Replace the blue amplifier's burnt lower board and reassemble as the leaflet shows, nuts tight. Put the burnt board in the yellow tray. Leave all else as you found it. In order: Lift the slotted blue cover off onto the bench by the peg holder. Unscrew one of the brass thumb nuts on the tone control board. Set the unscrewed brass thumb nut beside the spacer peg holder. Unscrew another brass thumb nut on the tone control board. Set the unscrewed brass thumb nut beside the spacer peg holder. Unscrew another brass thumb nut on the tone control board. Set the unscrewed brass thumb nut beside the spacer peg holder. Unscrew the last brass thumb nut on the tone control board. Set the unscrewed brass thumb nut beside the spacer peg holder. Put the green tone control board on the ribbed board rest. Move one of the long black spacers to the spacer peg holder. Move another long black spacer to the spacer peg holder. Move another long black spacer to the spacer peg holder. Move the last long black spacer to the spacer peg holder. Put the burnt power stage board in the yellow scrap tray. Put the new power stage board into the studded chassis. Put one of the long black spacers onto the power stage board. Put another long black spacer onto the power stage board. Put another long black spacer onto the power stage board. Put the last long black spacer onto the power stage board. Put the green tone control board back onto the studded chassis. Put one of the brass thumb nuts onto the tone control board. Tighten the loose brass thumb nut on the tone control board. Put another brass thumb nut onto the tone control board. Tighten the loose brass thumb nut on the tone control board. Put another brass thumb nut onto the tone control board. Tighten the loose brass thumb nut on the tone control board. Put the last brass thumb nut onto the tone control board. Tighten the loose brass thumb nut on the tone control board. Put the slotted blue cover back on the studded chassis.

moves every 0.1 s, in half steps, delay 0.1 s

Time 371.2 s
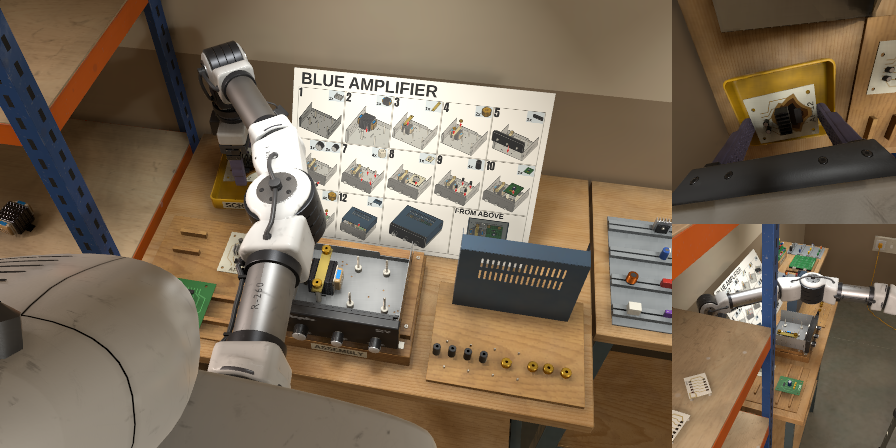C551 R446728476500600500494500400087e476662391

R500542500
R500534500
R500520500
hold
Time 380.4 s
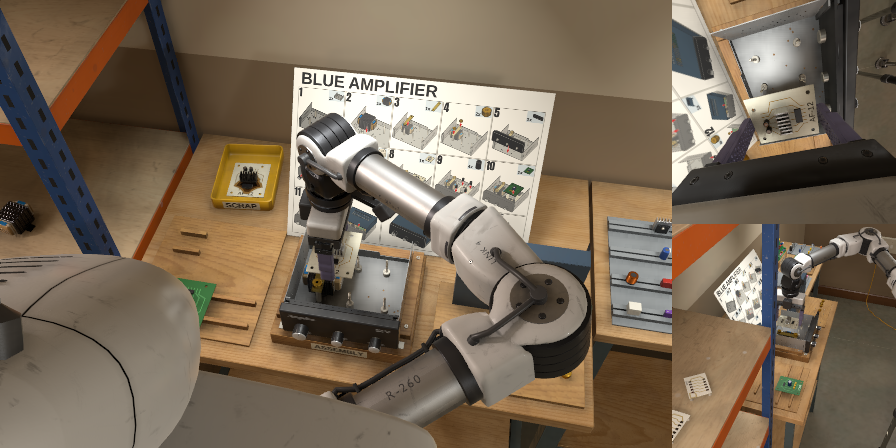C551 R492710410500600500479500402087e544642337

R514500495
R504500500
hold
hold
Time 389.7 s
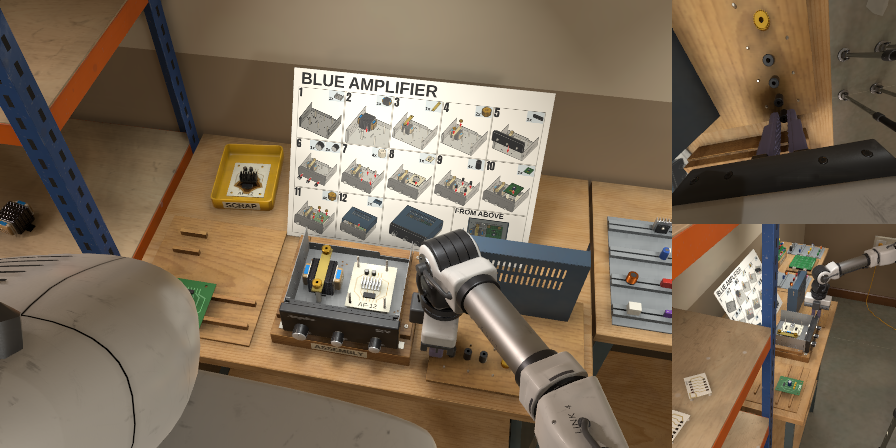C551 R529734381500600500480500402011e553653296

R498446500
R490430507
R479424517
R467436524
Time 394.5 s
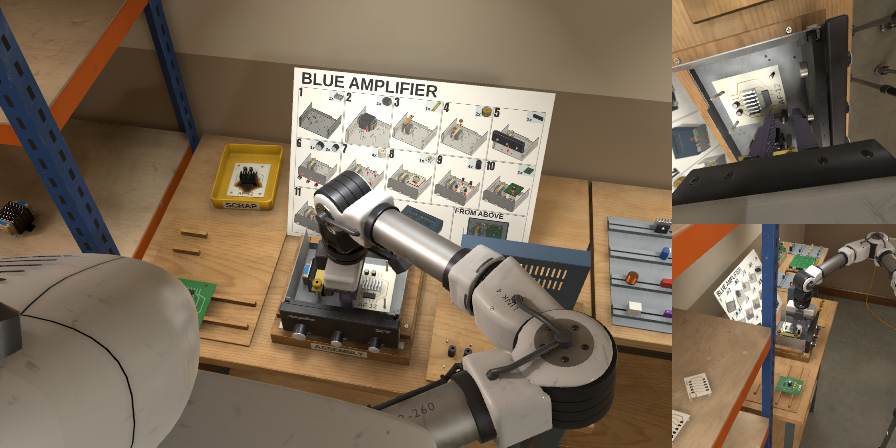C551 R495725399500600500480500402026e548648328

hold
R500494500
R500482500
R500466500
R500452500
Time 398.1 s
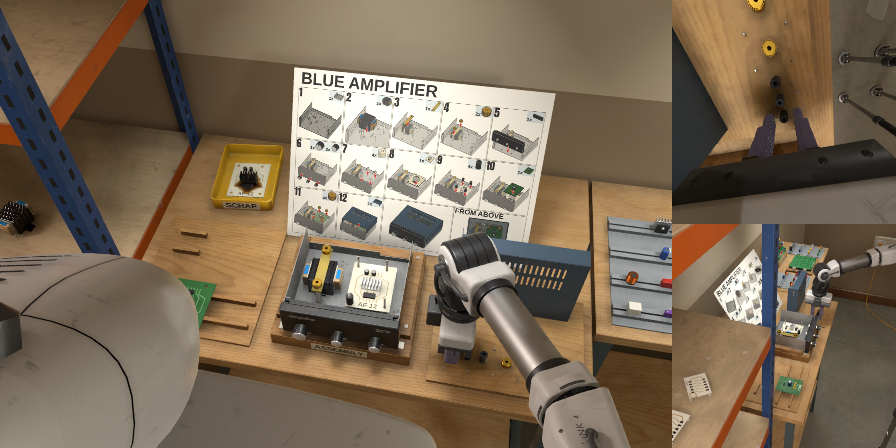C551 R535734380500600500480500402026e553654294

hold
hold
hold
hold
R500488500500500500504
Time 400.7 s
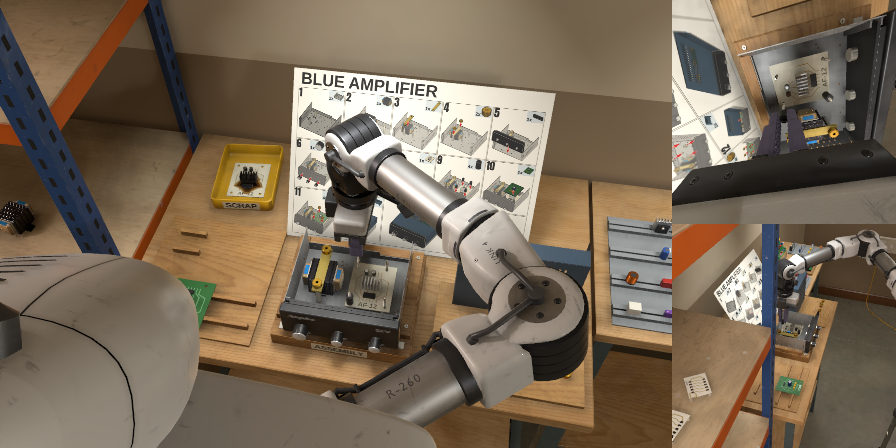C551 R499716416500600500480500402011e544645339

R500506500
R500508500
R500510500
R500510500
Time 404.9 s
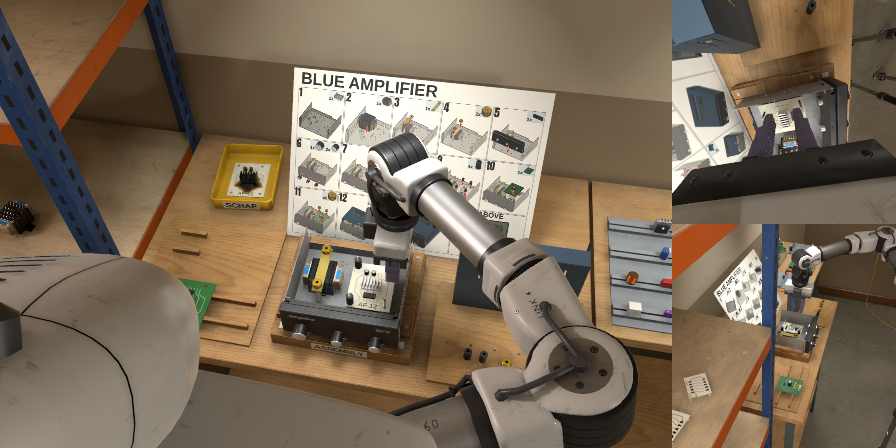C551 R515711400500600500480500402026e550642318

R574502426
R566506435
R555516449
R544532464
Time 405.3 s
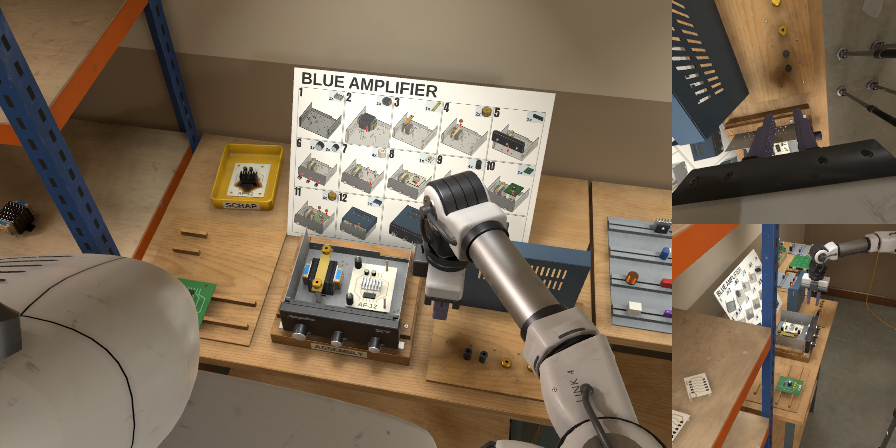C551 R531712384500600500480500402026e551642297

R535550480
R527556489
R520548495
R512532499
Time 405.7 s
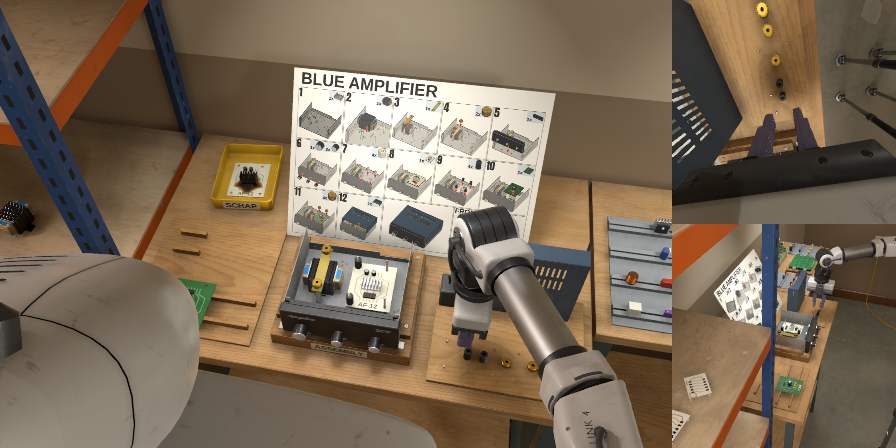C551 R539721379500600500480500402026e552647291

R504514498
hold
R500500500
hold
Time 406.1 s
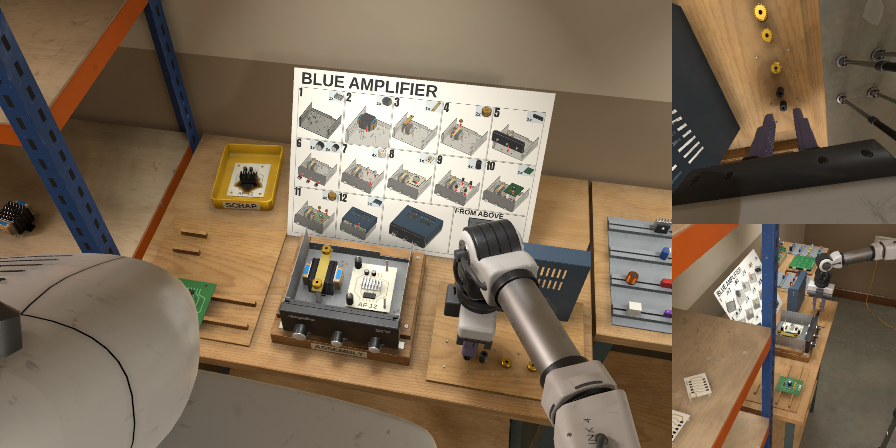C551 R540725378500600500480500402026e552650291

R500506500
R502522500
R502534500
R500536500
R500528500
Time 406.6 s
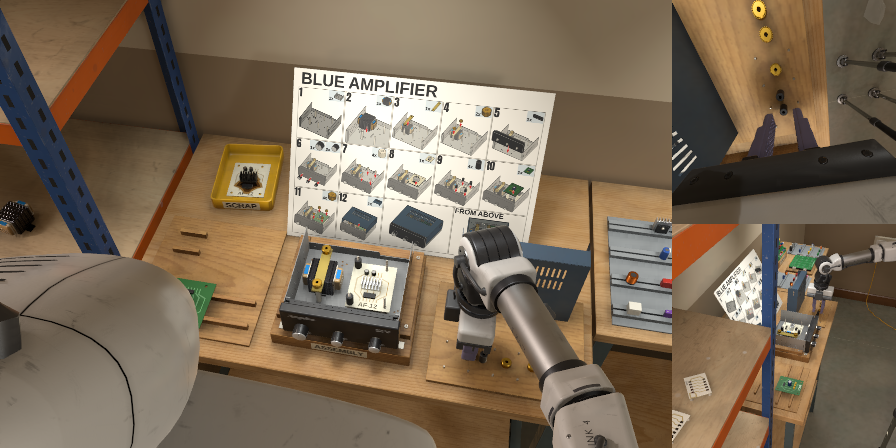C551 R541730378500600500480500402026e552652291

R500516500
R500506500
hold
R500500500500500500482
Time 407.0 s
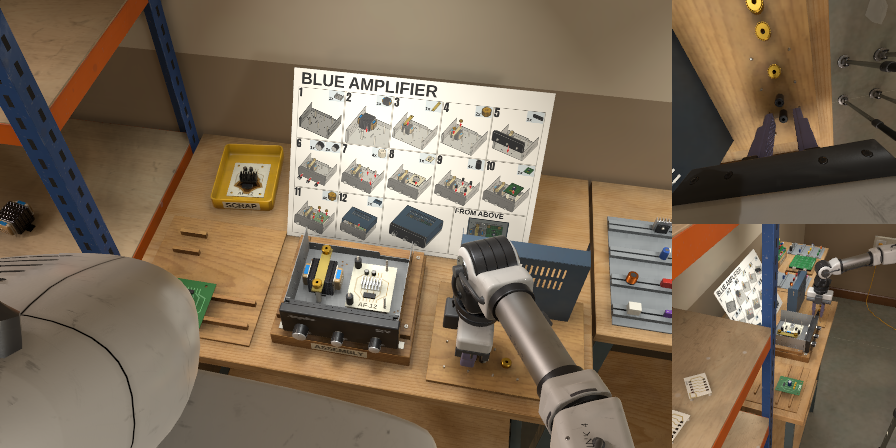C551 R541734378500600500480500402026e552654292

hold
hold
hold
hold
hold
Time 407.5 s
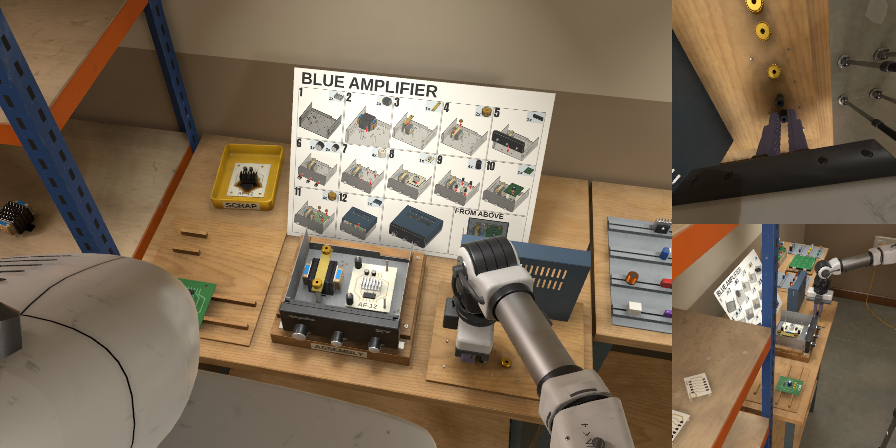C551 R541734378500600500480500402011e552654292

R500502500
R500502500500500500497
R500502500500500500497
R500502500500500500497
R500502500500500500497
R500502500500500500504
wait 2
R500490500
R500476500
R498456500
R494442502
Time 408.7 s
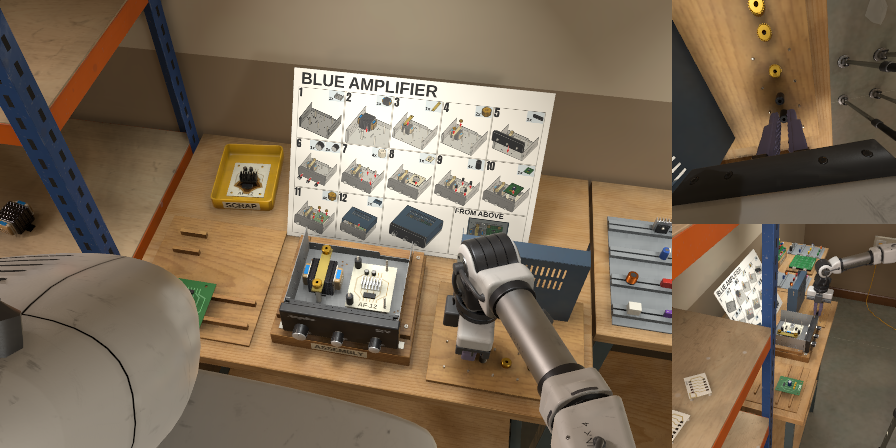C551 R541731378500600500480500402011e552652291

R482436507
R463438514
R439442525
R418452536
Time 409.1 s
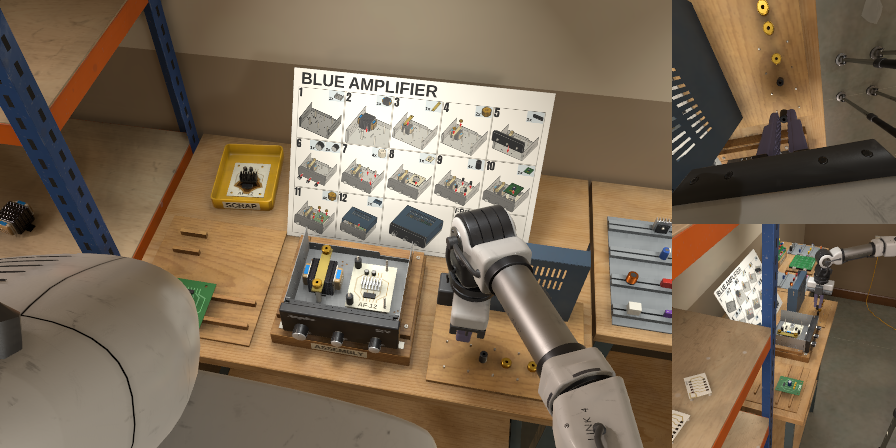C551 R538720379500600500480500402011e551645292

R407466547
R409482555
R423498550
R444512541
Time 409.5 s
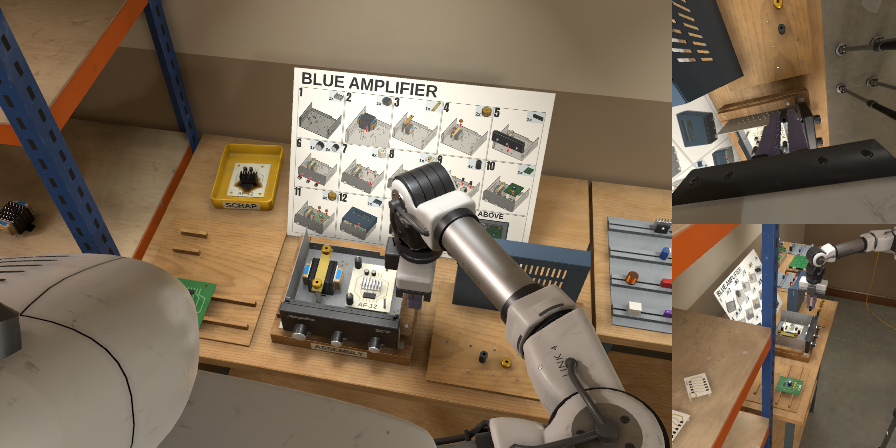C551 R518710390500600500480500402011e551640307

R465526526
R483532511
R494522504
hold
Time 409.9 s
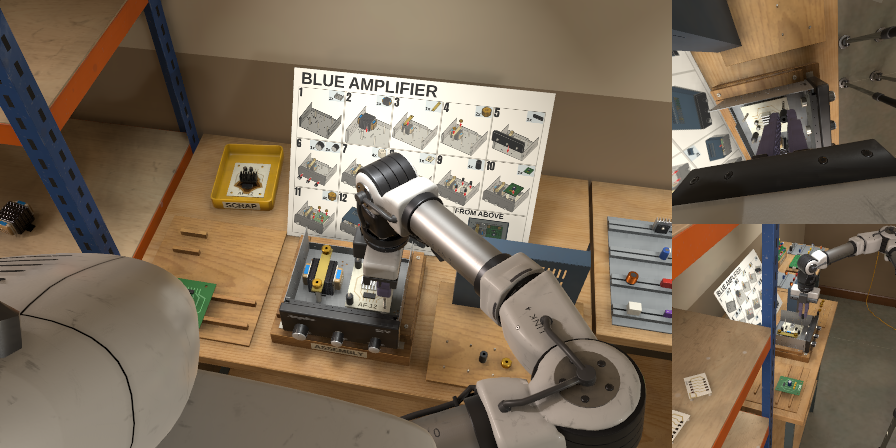C551 R509714396500600500480500402011e550642317

hold
hold
R502502500
R502504500
R500508500
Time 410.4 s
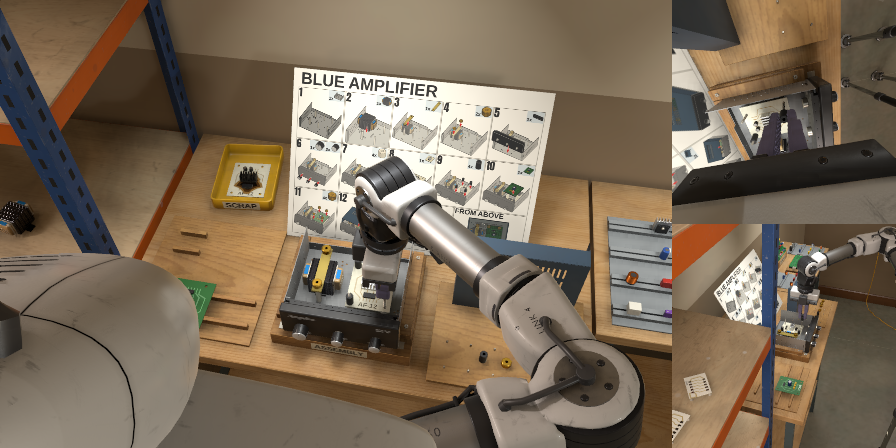C551 R509716396500600500480500402011e550642317

R500510500
R500510500
R500510500
R500510500
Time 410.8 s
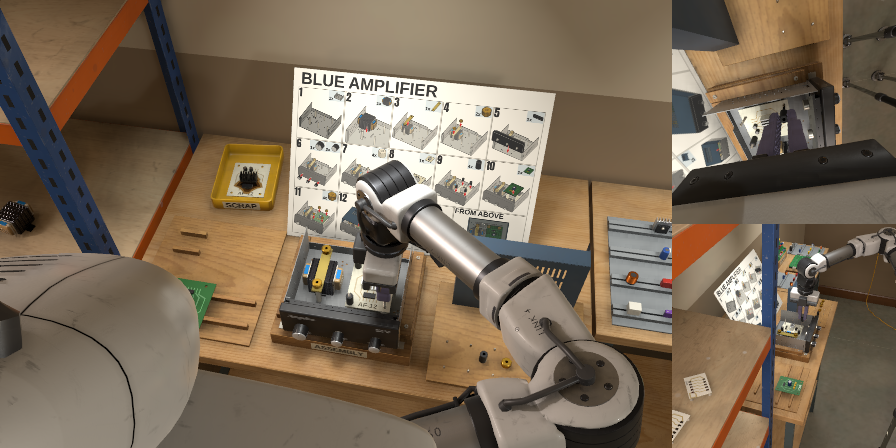C551 R509718396500600500480500402011e550643317

R500510500
R500510500
R500510500
R500510500
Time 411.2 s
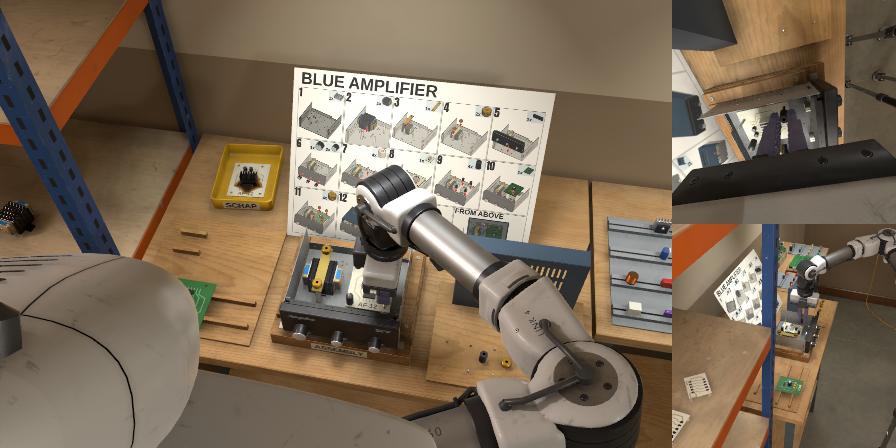C551 R509720396500600500480500402011e550644318

R500510500
R500510502
R500510500
R500510500
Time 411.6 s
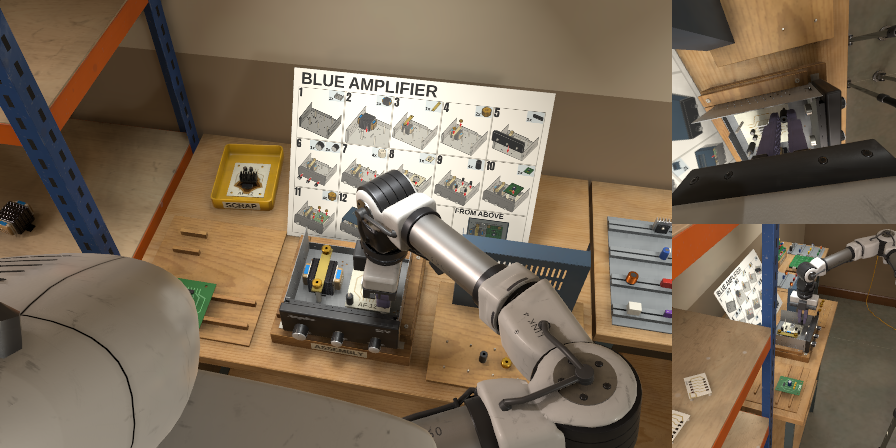C551 R509722396500600500480500402011e550646318

R500510500
R500510500
R500510500
R500508500
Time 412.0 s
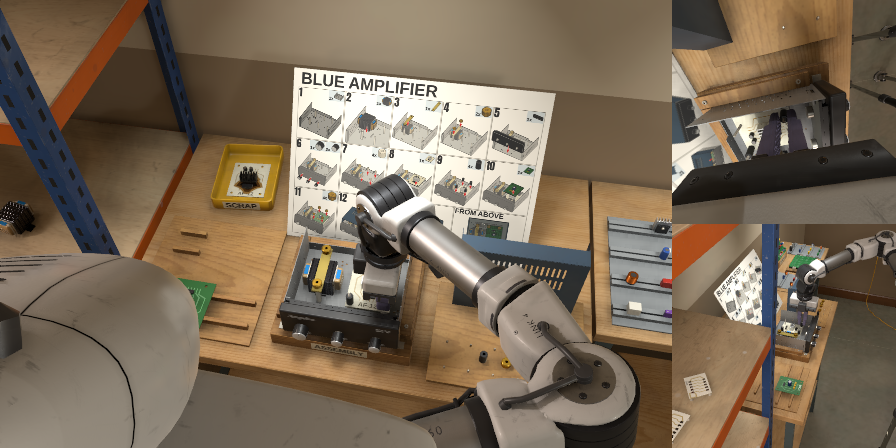C551 R509724396500600500480500402011e551647319

hold
R500500500
hold
hold
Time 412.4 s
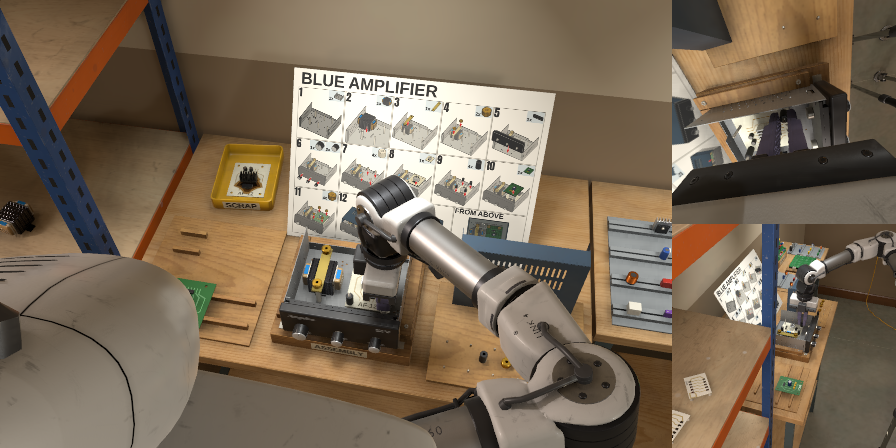C551 R509725396500600500480500402011e551647319

hold
hold
hold
R500500500500500500515
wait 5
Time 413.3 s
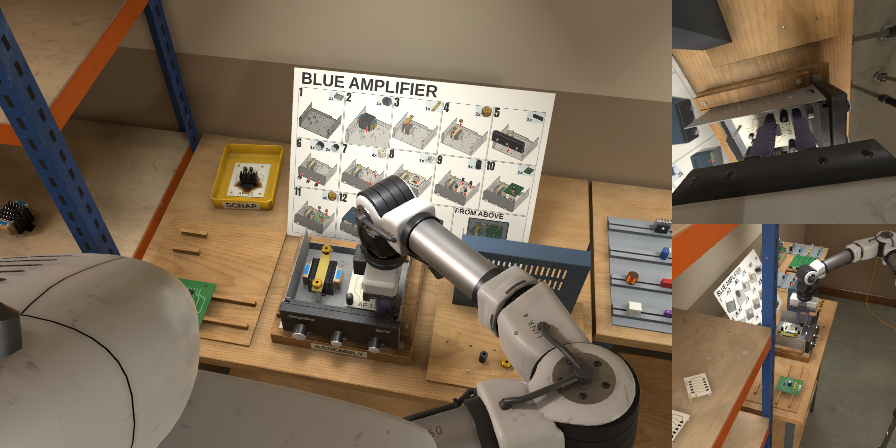C551 R509725396500600500480500402023e551647319

hold
R500494500
R500482500
R500466500
R500452500
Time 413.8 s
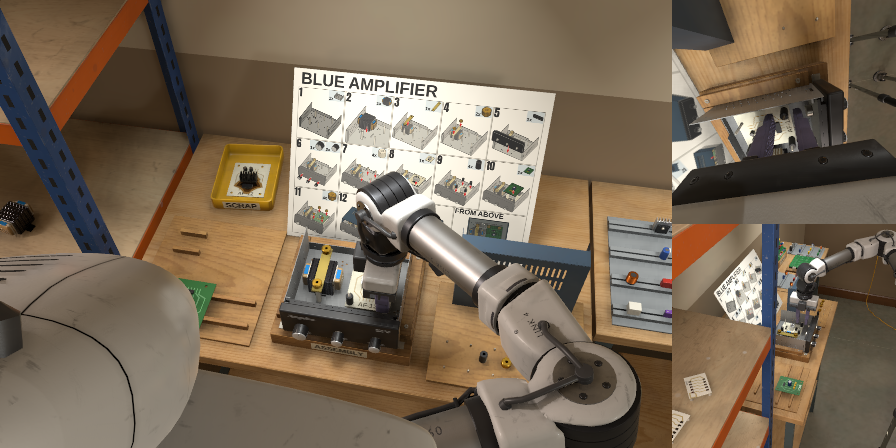C551 R509722396500600500480500402026e550646318

R504452496
R512462493
R529474482
R550484469
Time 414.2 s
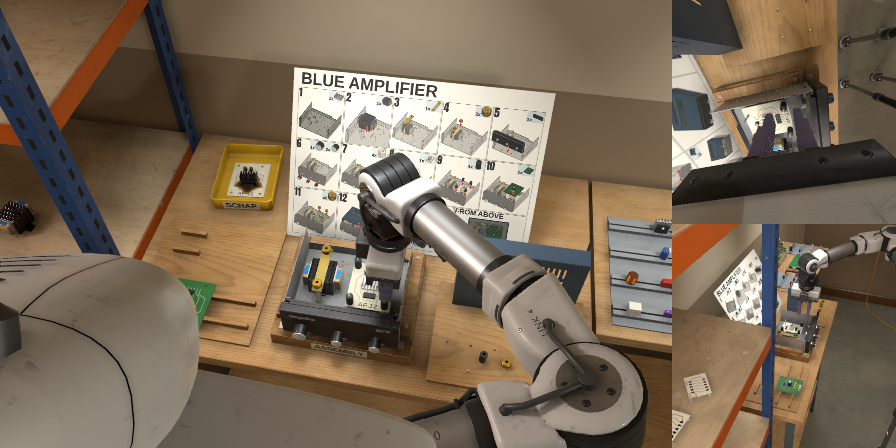C551 R510713395500600500480500402026e550641316

R566500458
R581514452
R589532455
R590546459
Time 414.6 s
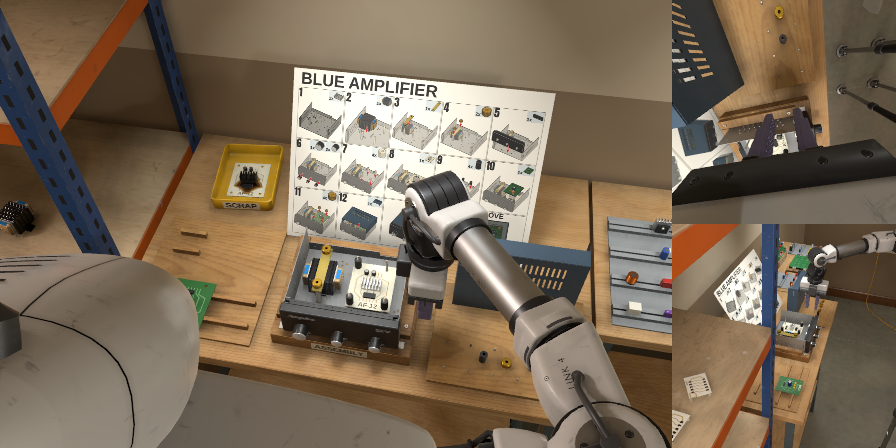C551 R526714386500600500480500402026e551641302

R584548467
R570542474
R551532481
R535522486
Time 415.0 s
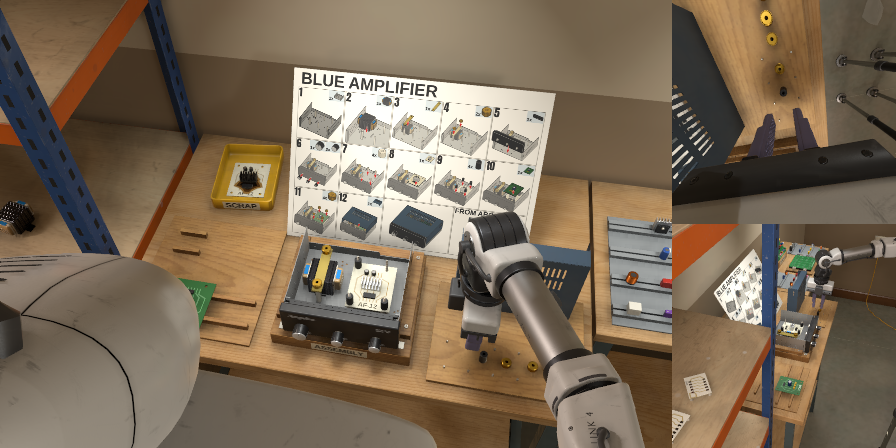C551 R543723379499600500480500402026e552647291

R519512491
hold
R502500500
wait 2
R500510502
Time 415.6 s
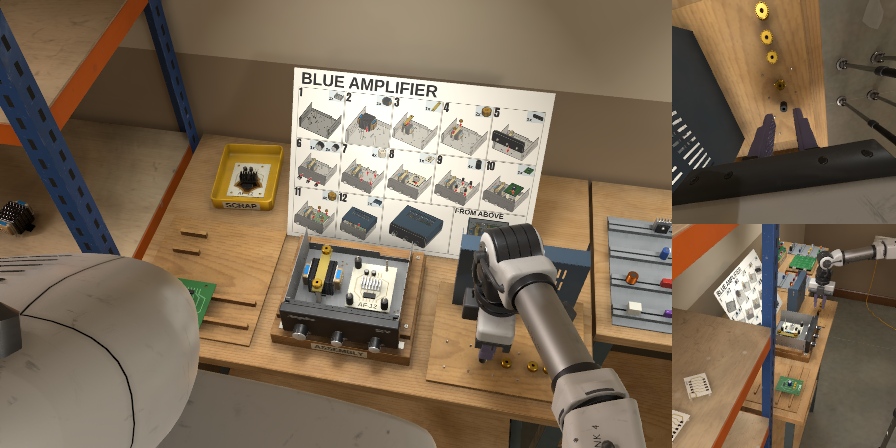C551 R546726377500600500480500402026e552649289

R500526502
R500536500
R500534500
R500522500
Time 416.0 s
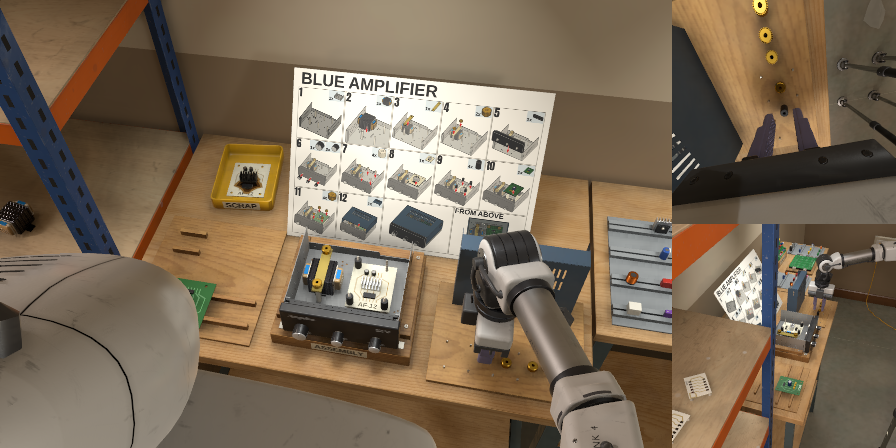C551 R546729377500600500480500402026e552651290

R500512500
hold
R500502500
R500500500500500500481
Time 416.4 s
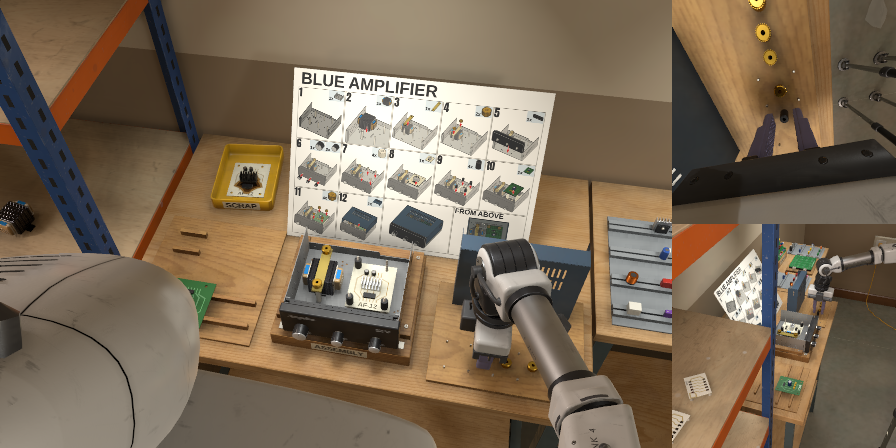C551 R547734377500600500480500402026e552653290

hold
R500500500
hold
R500502500
hold
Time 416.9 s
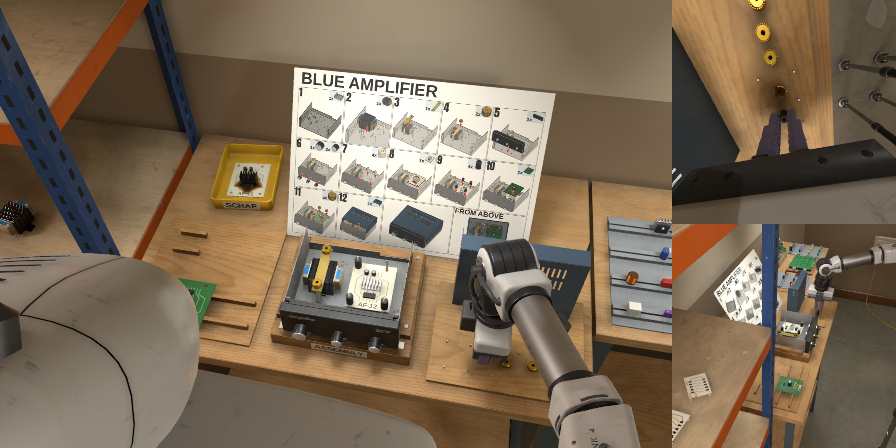C551 R547734377500600500480500402011e552653290

hold
R500502500500500500504
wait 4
R500490500
R500476500
R500460500
R498448500
R488442507
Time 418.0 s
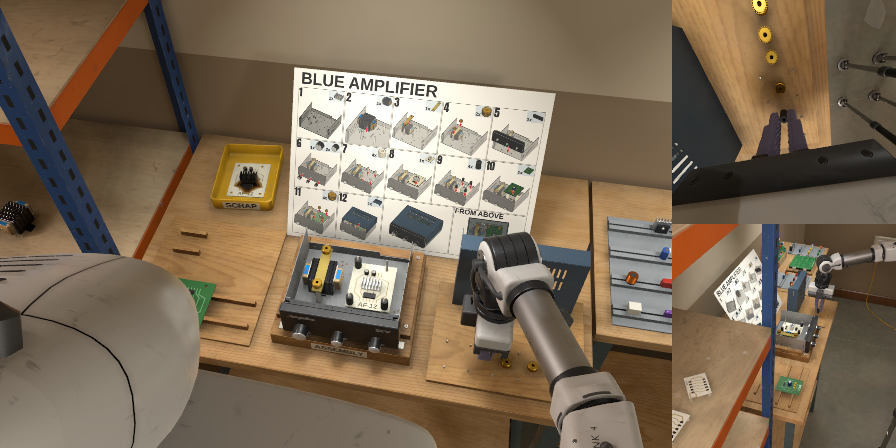C551 R546730377500600500480500402011e552650289

R473446515
R454454528
R436462539
R423466548
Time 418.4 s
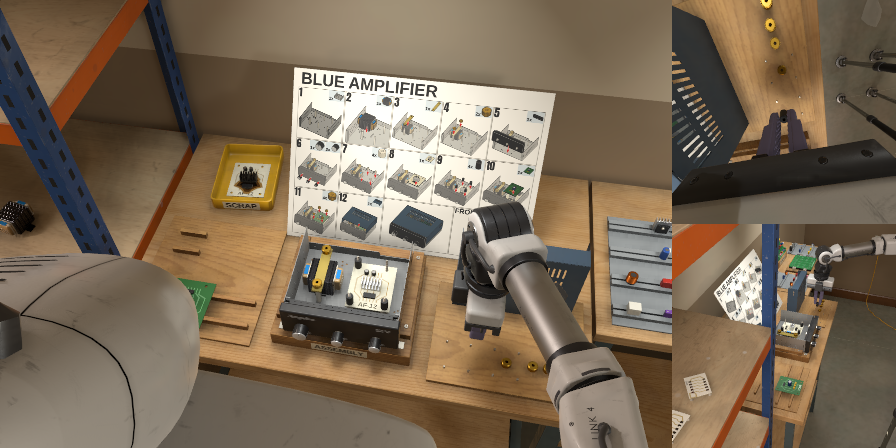C551 R541717381500600500480500402011e551644292

R419468556
R424476566
R432486578
R441494585
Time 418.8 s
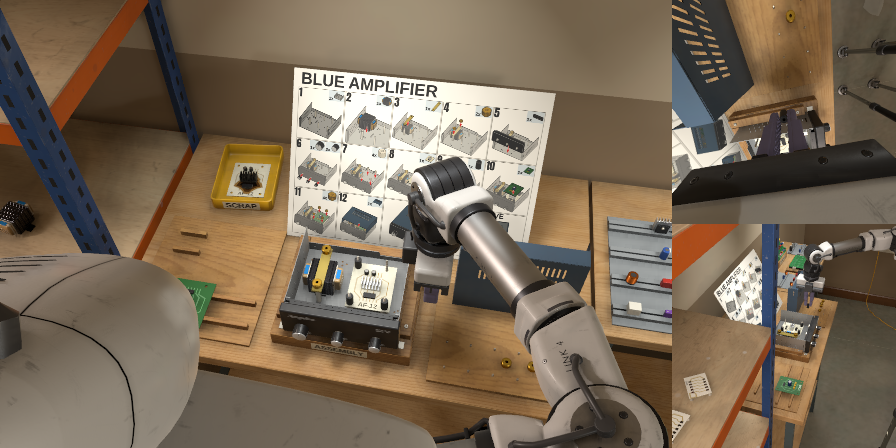C551 R524710393500600500480500402011e550640308

R447500583
R458510568
R471518551
R484526529
